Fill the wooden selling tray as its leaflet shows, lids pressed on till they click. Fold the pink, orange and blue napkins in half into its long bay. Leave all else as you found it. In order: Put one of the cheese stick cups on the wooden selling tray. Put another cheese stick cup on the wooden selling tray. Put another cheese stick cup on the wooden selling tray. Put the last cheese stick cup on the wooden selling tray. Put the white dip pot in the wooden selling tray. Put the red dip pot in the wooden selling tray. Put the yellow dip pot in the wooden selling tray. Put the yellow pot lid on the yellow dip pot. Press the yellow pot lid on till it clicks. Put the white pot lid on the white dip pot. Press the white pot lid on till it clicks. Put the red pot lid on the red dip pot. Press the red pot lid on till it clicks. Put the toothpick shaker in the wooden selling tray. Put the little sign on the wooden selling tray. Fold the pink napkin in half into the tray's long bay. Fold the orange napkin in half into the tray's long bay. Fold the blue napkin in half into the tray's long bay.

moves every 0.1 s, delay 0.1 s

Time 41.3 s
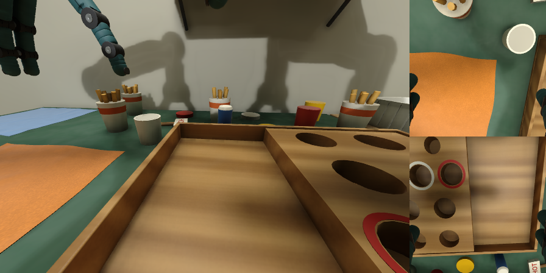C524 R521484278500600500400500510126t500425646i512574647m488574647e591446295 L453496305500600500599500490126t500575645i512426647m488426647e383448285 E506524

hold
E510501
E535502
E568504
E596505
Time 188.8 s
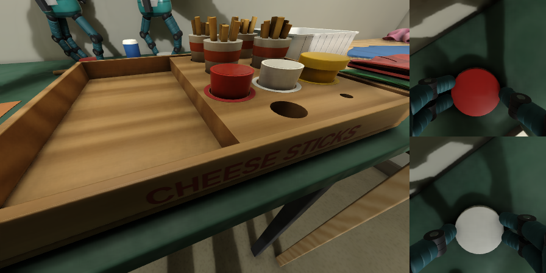C540 R469525382504599515598499478048t500468645i512531646m488534646e518462321 L416525364501599515597502476049t500532645i512467647m488465646e408468281 E480540

R503490491504500499500 L500491494503500499500
R505489485506500498500t500504500m500496500 L501489489504500499500m500506500
R507488478508500498500t500505500i500497500m500495500 L500489483505501498500t500493499i500510498m500506500
R509489472508500498500t500506500i500496500 L498491478506501498500
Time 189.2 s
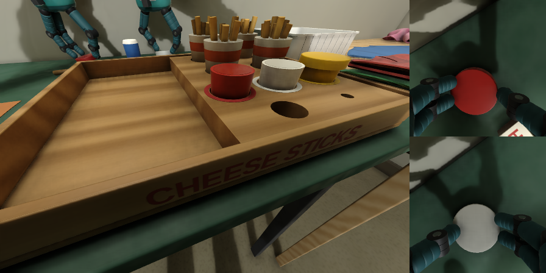C540 R470521379506598521598499478038t500472644i512526645m488529646e527459324 L416522361502598519597503476044t500529645i512469647m488467646e401469277 E480540

R510490468508500498500t500507499i500496500m500493499 L496494474506501498500t500492498m500505499
R510490468509500498500 L496494472507502498500t500493499i500505499m500505499
R508489471507501499500 L497494471507502498500t500501502i500500502m500502501
R504491481503502499500t500506499m500495499 L499496481504501498500t500500502i500501502m500503501
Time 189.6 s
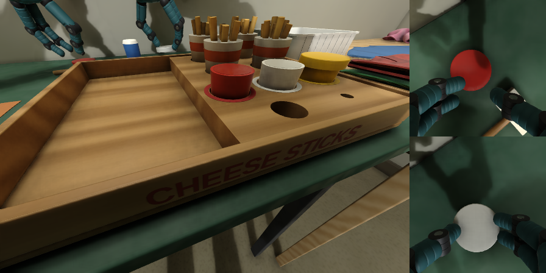C540 R474515365509593536597500478037t500473645i512525646m488529647e542453327 L414518349505595530597503474026t500520643i512479645m488473645e382471261 E480540

R501496493i500497499 Lt500499502i500502502m500503501
Li500504500m500505500
Rt500506498 Lt500496500i500506500m500505500
Lt500495500i500506500m500505500
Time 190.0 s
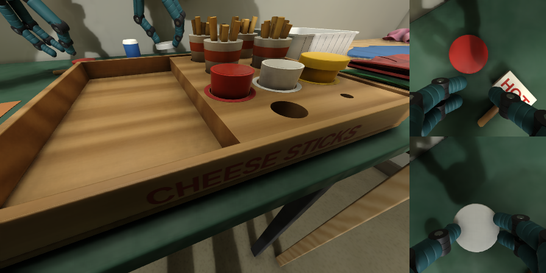C540 R475514362510592537597499476037t500472645i512525646m488529647e542452328 L414517346507594532596502474025t500520645i512481647m488476647e381471260 E480540

Lt500495500i500505500m500505500
R500500500 L500500500t500495500i500506500m500505500
Lt500495500i500506500m500505500
Lt500495500i500506500m500505500
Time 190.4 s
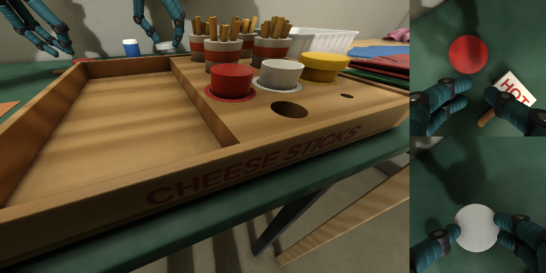C540 R475514362510592537597499476037t500472645i512525646m488529647e542452328 L414517346507595532596502474012t500514645i512488647m488483647e381471260 E480540

Lt500495500i500506500m500505500
R500501500 L500501500t500495500i500506500m500505500
Re500498499 Lt500495500m500505500e501498499
R500501500 L500502500m500505500
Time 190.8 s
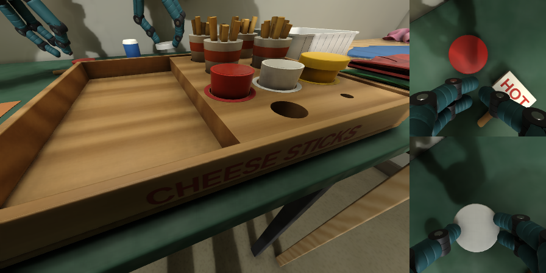C540 R475514362510592537597499476037t500472645i512525646m488529647e542452327 L414517346507594532596502474001t500509645i512493647m488487647e381471260 E480540

Re499494498 Lm500505500e502493498
R501503500e498493497 Lm500505500e503492498
R500500501e498489496 Li500502499m500501500e504488497
Re497491495 L500504499t500495498i500504498m500502499e505490497
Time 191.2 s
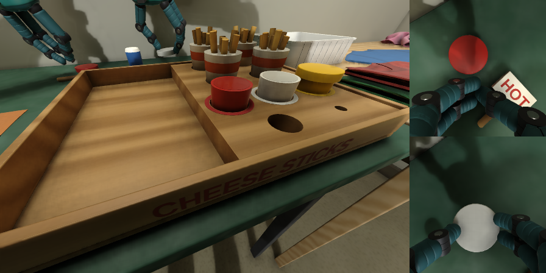C540 R477514362509592537597499477037t500472645i512525646m488529647e545451327 L417518345507594532597502474000t500506646i512495647m488493647e386469258 E480540

R500502500e497490494 L500502500t500493497i500505497m500503498e506488497
Re496489493 Lt500492497i500506497m500504498e507487497
Re495489491 Lt500498499i500502499m500500499e509486497
R500501500e494487489 L500501500e511484497
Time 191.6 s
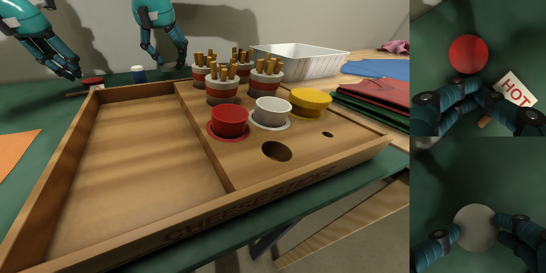C539 R475524364510592537597499477037t500472645i512525646m488529647e540454325 L415528347507595532597502474000t500503645i512496646m488494646e387472258 E480540

Re493487487 Le513484497
Re493489486 L500502500t500498499i500503499m500501500e515485497
R500501500e492490484 Le516485497
R500501500e491491483 L500501500e517486497
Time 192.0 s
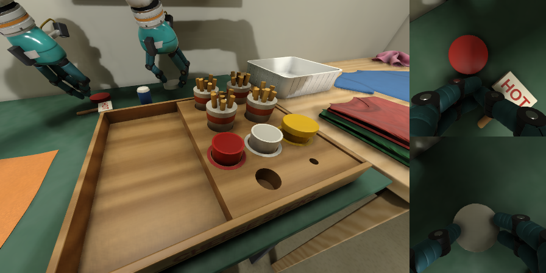C541 R477542357509592537597499478037t500472645i512525646m488529647e540467315 L417545340507595532597502475000t500504645i512496647m488493646e394484250 E480540

R500500500e491493482 Le518487497
R500499500e492495483 L500500500e518490498
Re493496484 Le516491498
R500499500501500500500e494497487 L500499500e514493498
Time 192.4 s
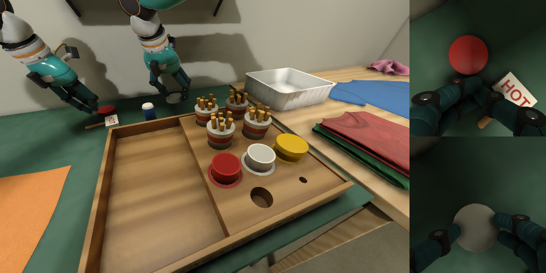C540 R479549362510592537597499477037t500472645i512525646m488529647e537471311 L418552346507595532597502474000t500504645i512496647m488494646e405485255 E480540

Re496498490 L500498500e510495499
R499497501 L500498501501499500500e505496499
R500499500 Le501499499
L500498501
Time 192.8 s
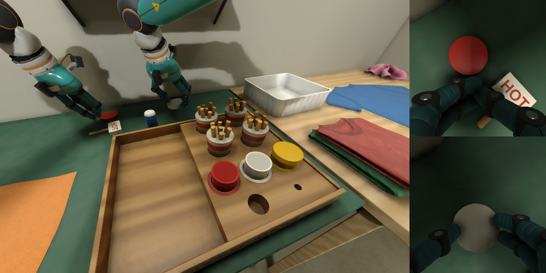C540 R477555360510592537597499476037t500472645i512525646m488529647e533477304 L417559344507594532597502474000t500504645i512496647m488494646e405489253 E480540

R500498501
hold
hold
R500499500
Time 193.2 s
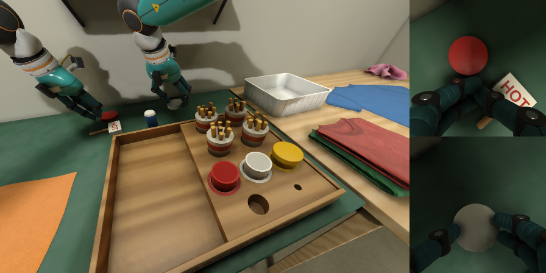C540 R477555360510592537597499476037t500472645i512525646m488529647e534477304 L417558344507594532597502474000t500504645i512496647m488494646e405489253 E480540

R501500499
R503502498
R504503497
R504504496 L500499500
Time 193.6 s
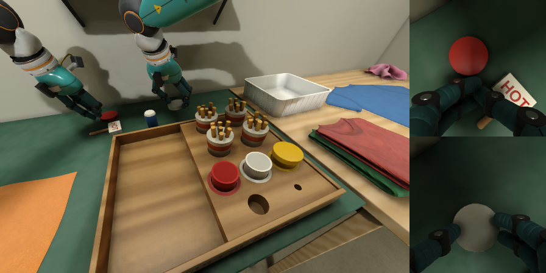C540 R478556359510592537597499476037t500472645i512525646m488529647e534477305 L417558344507594532597502474000t500504645i512496647m488494646e405489253 E480540

R505505496
R506506496
R506506496
R505506496
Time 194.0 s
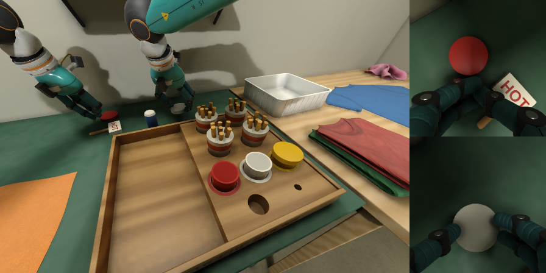C540 R481559357510592538597499476037t500472645i512525646m488529647e538478306 L417558344507594532597502474000t500504645i512496647m488494646e405489252 E480540

R505507496
R505507496
R505506496
R504505497
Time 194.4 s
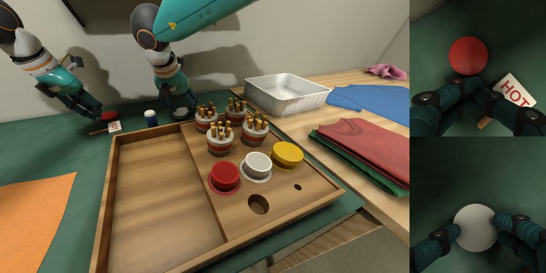C540 R483562355510592538597499476037t500472645i512525646m488529647e540479306 L417558344507594532597502474000t500504645i512496647m488494646e405489252 E480540

R503505497
R502504498
R502502499
R501501500
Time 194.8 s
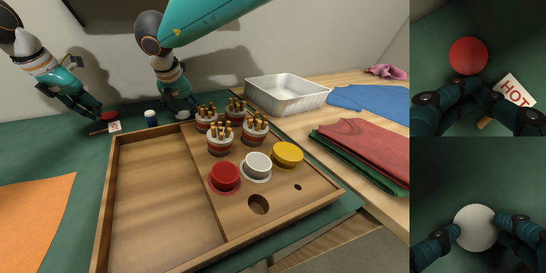C540 R484563355510592538597499476037t500472645i512525646m488529647e541479307 L417558344507594532597502474000t500504645i512496647m488494646e405489252 E480540

R500500500
hold
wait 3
Rt500500499i500503500m500500499
Rt500489501i500512501m500509500
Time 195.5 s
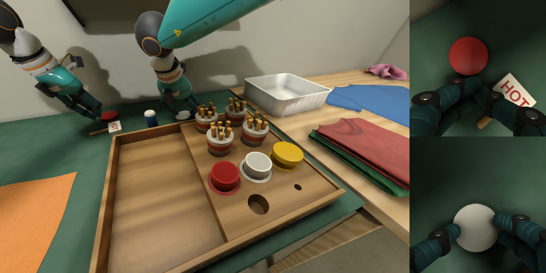C540 R484563354510592538597499476038t500472645i512525646m488529647e541479307 L417558344507594532597502474000t500504645i512496647m488494646e405489252 E480540

Rt500482501i500519501m500515500
Ri500517500m500514500
hold
hold
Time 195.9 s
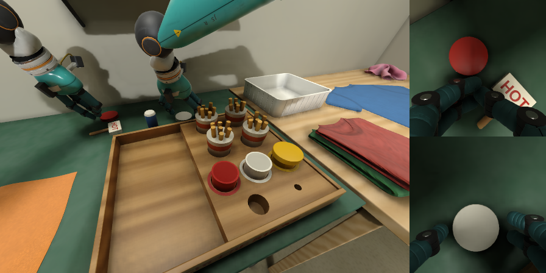C540 R484563354510592538597499476068t500457646i512542647m488542647e541479307 L417558344507594532597502474000t500504645i512496647m488494646e405489252 E480540

Ri500502500m500502500
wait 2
R500500501499500501500
R500500501497500501500
R500500502495500501500
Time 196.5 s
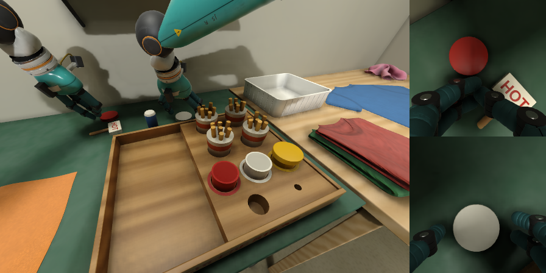C540 R484563355509593537597500476073t500455646i512545647m488545646e541479307 L417558344507594532597502474000t500504645i512496647m488494646e405489252 E480540

R499500502493500501500
R499500502491500502500
R499501503490500502500
R500502503489500502500
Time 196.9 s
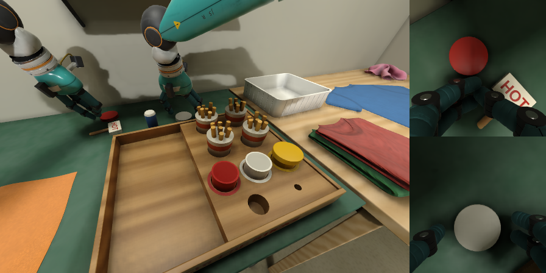C540 R484564355507597524597499476073t500455646i512545647m488545646e540481306 L417558344507594532597502474000t500504645i512496647m488494646e405489252 E480540

R500502503489500502500
R500502503490500502500
R500502502490500502500
R500502502491500501500
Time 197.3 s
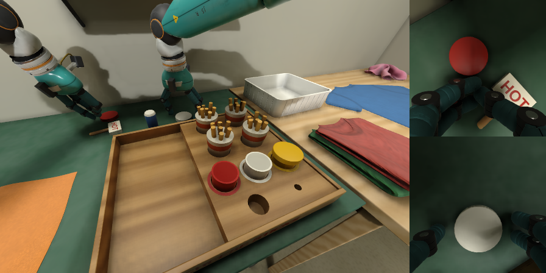C540 R484565356504599509597498476073t500455646i512545647m488545646e536483304 L417558344507594532597502474000t500504645i512496647m488494646e405489252 E480540

R500503501493500501500
R499503501495500501500
R500502500497500501500e470504482
R500500499499500500500e482502489
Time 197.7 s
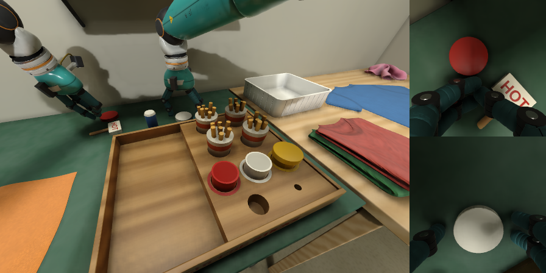C540 R484566355502600498597498477073t500455646i512545647m488545646e521487296 L417558344507594532597502474000t500504645i512496647m488494646e405489252 E480540

Re494501496
hold
hold
Rt500503499i500496500m500496500
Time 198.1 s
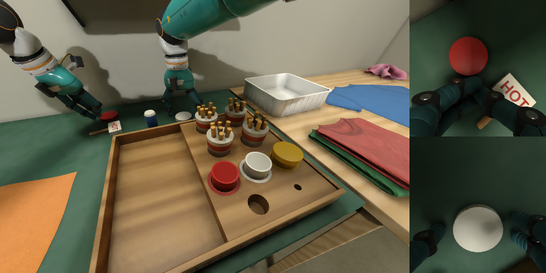C540 R484566355502600498597497476073t500455646i512545647m488545646e519487295 L417558344507594532597502474000t500504645i512496647m488494646e405489252 E480540

Rt500504499i500495500m500495500
Rt500504500i500495500m500495500
Rt500505500i500495500m500495500
Rt500505500i500495500m500495500
Rt500505500i500495500m500495500
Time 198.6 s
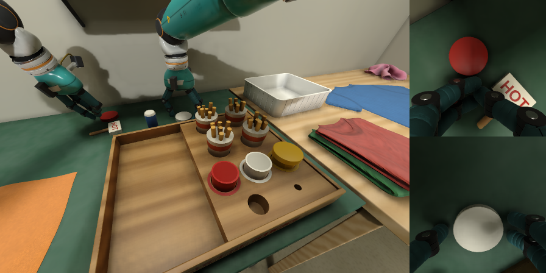C540 R484566355502600498597497476064t500459645i512540647m488540647e519487295 L417558344507594532597502474000t500504645i512496647m488494646e405489252 E480540

Rt500505500i500495500m500495500
Rt500505500i500495500m500495500
Rt500505500i500495500m500495500
Rt500499500i500495500m500499500
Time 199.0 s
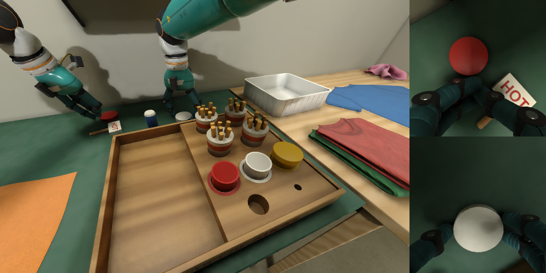C540 R484566355502600498597497476051t500465646i512533647m488534647e519487295 L417558344507594532597502474000t500504645i512496647m488494646e405489252 E480540

Rt500501500i500499500
Rt500505499i500498499m500497499
Rt500509498i500496499m500495499
hold
Rt500507499
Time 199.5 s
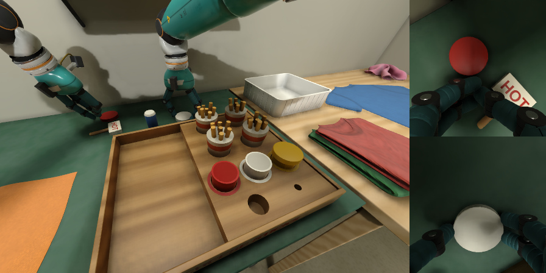C540 R484566355502600498597497476050t500466645i512533646m488533646e519487295 L417558344507594532597502474000t500504645i512496647m488494646e405489252 E480540

Rm500494499
Ri500495499
hold
R499497501501500500500e520496514
R500494498502500500500e540492525
R502488495505500499500
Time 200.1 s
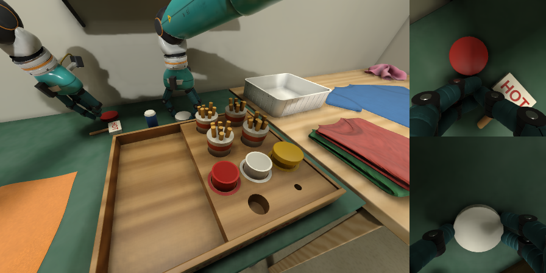C540 R484565356503600500597497476050t500466645i512533646m488533646e528485300 L417558344507594532597502474000t500504645i512496647m488494646e405489253 E480540

R501484491507500498500
R498481488510500498500
R496480485512500497500
R495478483512500497500
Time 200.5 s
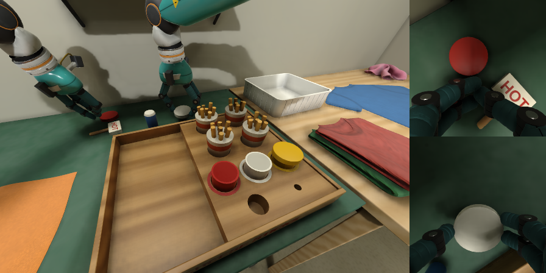C540 R484558353506599513597498476050t500466645i512533646m488533646e539479306 L417558344507594532597502474000t500504645i512496647m488494646e405489252 E480540

R495478482511501497500
R494476481509504498500
R494474479506506498500
R496476477504507498500
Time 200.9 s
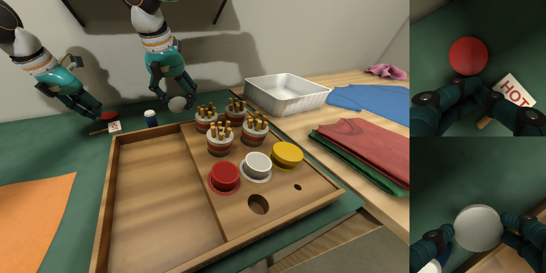C540 R481548345510595528596498472050t500466645i512533646m488533646e543470308 L417558344507594532597502474000t500504645i512496647m488494646e405489252 E480540

R500480477503508499500
R505484477500510500500
R509485475496512501500
R511487473494513502500
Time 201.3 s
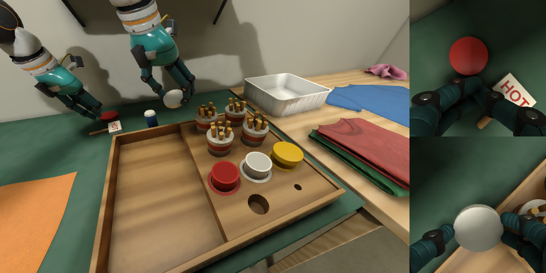C540 R482539335515594529591498459050t500466645i512533646m488533646e544464309 L417558344507594532597502474000t500504645i512496647m488494646e405489253 E480540

R512489471494514503500
R512491470495514502500
R513493471495514502500
R514495472495513503500
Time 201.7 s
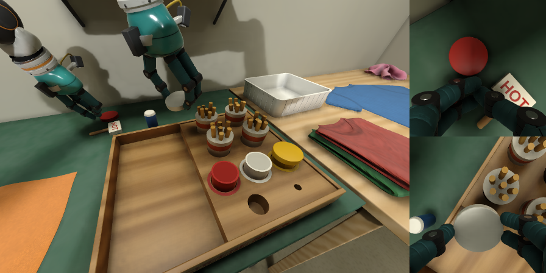C540 R487534322516597519581498442050t500466645i512533646m488533646e549461310 L417558344507594532597502474000t500504645i512496647m488494646e405489252 E480540

R514498473495513503500
R517499475496513503500
R520500476496512503500
R524501476496512503500
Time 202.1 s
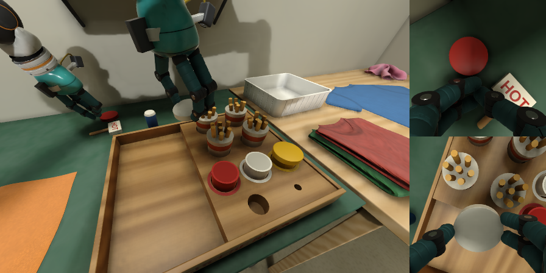C540 R493533311514598511569499427050t500466645i512533646m488533646e557461310 L417558344507594532597502474000t500504645i512496647m488494646e405489252 E480540

R527501478497512503500
R529501480497511503500
R531502482497511503500
R531502485497512503500
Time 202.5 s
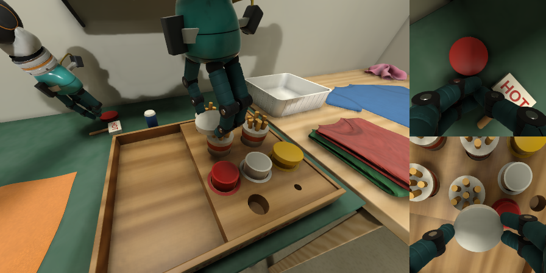C540 R507534300509599504553498415050t500466645i512533646m488533646e573461310 L417558344507594532597502474000t500504645i512496647m488494646e405489252 E480540

R530502487497512503500
R531504490497511503500
R531507493497509504500
R528513496497508504500
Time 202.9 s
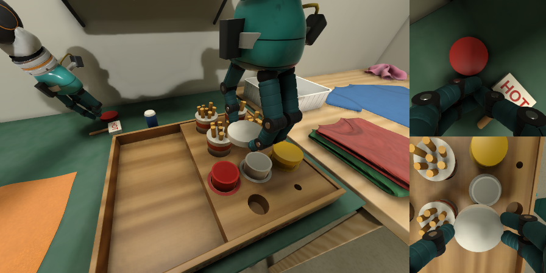C540 R518535296505600500540498409050t500466645i512533646m488533646e585462307 L417558344507594532597502474000t500504645i512496647m488494646e405489252 E480540

R523518498498507503500
R515522500499504502500
R506523501
R501519501
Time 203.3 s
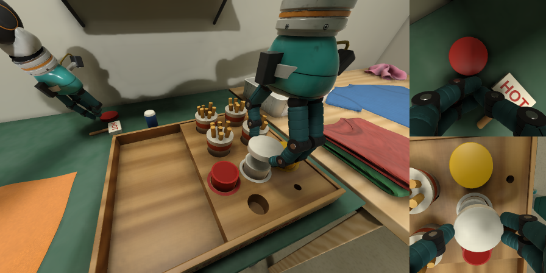C540 R527543295501600497533497406050t500466645i512533646m488533646e598465302 L417558344507594532597502474000t500504645i512496647m488494646e405489252 E480540

R500513500e497504502
R500506500
R500502500
hold
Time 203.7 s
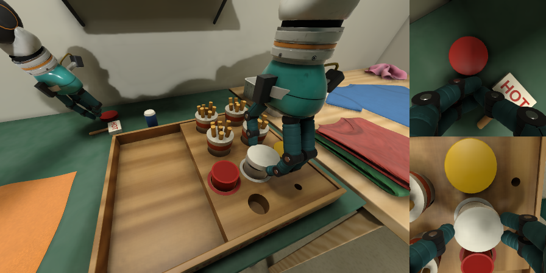C540 R527548295501600497533497406050t500466645i512533646m488533646e597467303 L417558344507594532597502474000t500504645i512496647m488494646e404489252 E480540

hold
R499500500
R499501501
R499501502501500500500
R499502502
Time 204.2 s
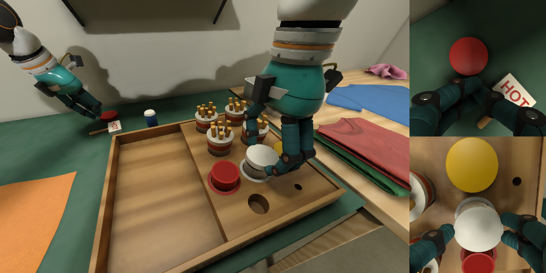C540 R527548296501600497533497406050t500466645i512533646m488533646e597467303 L417558344507594532597502474000t500504645i512496647m488494646e404489252 E480540

R499502501501500500500
R499503501
R500503501
R500504501
